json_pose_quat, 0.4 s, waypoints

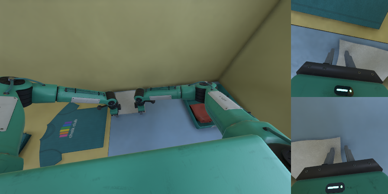R 530 -28 24, 0 1 -100, -100 -1 0, 34. L 532 163 24, 1 0 -100, 100 1 1, 35. Base. Head -8 52. Camera 131 -10 726, 61 -9 -79, -14 -99 0
{"right": {"position": [0.530, -0.028, 0.024], "rotation": [0.002, -0.710, 0.704, 0.004], "gripper": 0.034}, "left": {"position": [0.532, 0.163, 0.024], "rotation": [0.003, 0.703, 0.711, 0.003], "gripper": 0.035}, "base": [0.000, 0.000, 0.000], "head": [-0.138, 0.907]}

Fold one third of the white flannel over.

{"right": {"position": [0.531, -0.027, 0.017]}, "left": {"position": [0.532, 0.162, 0.016], "rotation": [0.003, 0.706, 0.708, 0.003]}}
